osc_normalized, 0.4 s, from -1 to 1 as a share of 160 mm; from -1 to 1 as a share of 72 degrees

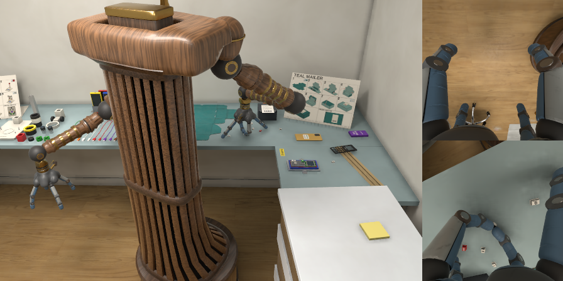R 581 -63 784, 0 0 -100, 60 80 -1, 3, tips 0 -11 163, 145 0 159, 0 12 163, -145 0 159. L -333 622 662, 0 0 -100, 96 -27 0, 195, tips 0 110 179, 110 0 179, 0 -110 179, -110 0 179. Base. Camera -1053 -930 1866, 70 48 -52, 54 -84 -4

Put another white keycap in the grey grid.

[0.000, -0.002, 0.025, 0.000, 0.000, 0.000, 1.00, 0.000, 0.000, 0.000, -0.021, 0.000, 0.014, 0.000, 0.000, 0.000, 0.029, 0.000, 0.021, 0.000, 0.000, 0.000, 0.000, 0.000, 0.000, -1.00, 0.000, 0.000, 0.000, 0.000, 0.000, 0.000, 0.000, 0.000, 0.000, 0.000, 0.000, 0.000, 0.000, 0.000, 0.000]
